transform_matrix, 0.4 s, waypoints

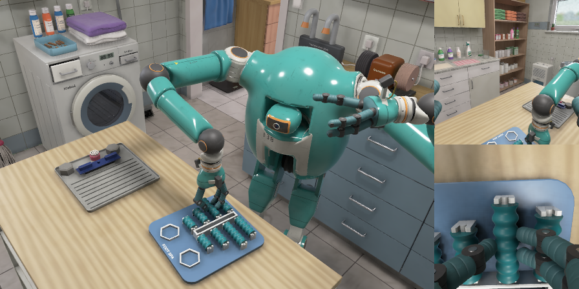R 452 -105 46, 1 1 -100, -90 44 0, 18, tips 0 -18 145, 12 17 146, -12 17 147. L 444 175 453, 46 -88 -7, -89 -46 -3, 126, tips 0 75 145, 12 -74 147, -12 -74 147. Base. Camera 1205 297 855, -73 -38 -56, -47 88 3
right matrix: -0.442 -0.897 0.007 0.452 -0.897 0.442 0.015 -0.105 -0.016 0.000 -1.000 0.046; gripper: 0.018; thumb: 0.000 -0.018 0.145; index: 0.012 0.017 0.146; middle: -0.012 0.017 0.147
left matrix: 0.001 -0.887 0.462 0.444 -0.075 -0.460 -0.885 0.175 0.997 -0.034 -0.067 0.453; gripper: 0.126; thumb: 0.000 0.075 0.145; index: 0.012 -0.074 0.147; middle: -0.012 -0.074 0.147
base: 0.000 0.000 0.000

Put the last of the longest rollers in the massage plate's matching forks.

right matrix: -0.442 -0.897 0.007 0.451 -0.897 0.442 0.015 -0.106 -0.017 0.000 -1.000 0.046; gripper: 0.026; thumb: 0.000 -0.022 0.146; index: 0.012 0.021 0.146; middle: -0.012 0.021 0.147
left matrix: 0.001 -0.887 0.461 0.443 -0.075 -0.460 -0.885 0.175 0.997 -0.034 -0.067 0.453
